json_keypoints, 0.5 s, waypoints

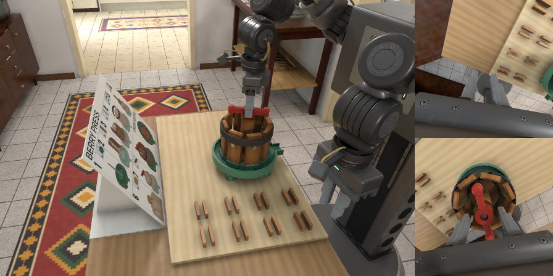R 468 -117 223, 0 0 -100, -49 -87 0, 54. L 480 256 217, 0 0 -100, 0 -100 0, 24. Base. Camera 850 540 672, -29 -75 -60, -93 36 1
{"right": {"points": [468.4, -117.0, 343.1, 486.7, -85.0, 223.0, 449.9, -149.7, 223.2]}, "left": {"points": [479.9, 256.5, 337.1, 480.3, 234.3, 217.2, 480.2, 278.2, 217.1]}, "base": [0.0, 0.0, 0.000]}

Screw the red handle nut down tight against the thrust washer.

{"right": {"points": [469.3, -116.9, 330.7, 474.4, -108.4, 210.7, 464.3, -126.1, 210.8]}, "left": {"points": [480.3, 256.6, 336.9, 480.7, 234.5, 216.9, 480.5, 278.4, 216.8]}}
